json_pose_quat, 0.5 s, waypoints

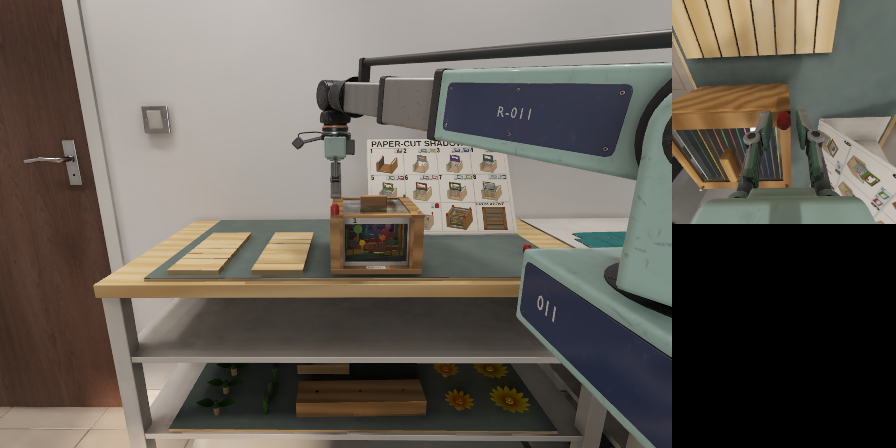R 361 -638 956, 0 0 -100, -3 -100 0, 31. Base. Camera 371 268 1108, -1 -97 -25, -100 1 -1
{"arm": {"position": [0.361, -0.638, 0.956], "rotation": [0.001, -1.000, 0.015, 0.000], "gripper": 0.031}, "base": [0.000, 0.000, 0.000]}

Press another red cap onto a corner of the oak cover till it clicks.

{"arm": {"position": [0.340, -0.633, 0.984], "rotation": [0.001, -0.999, -0.035, 0.001]}}
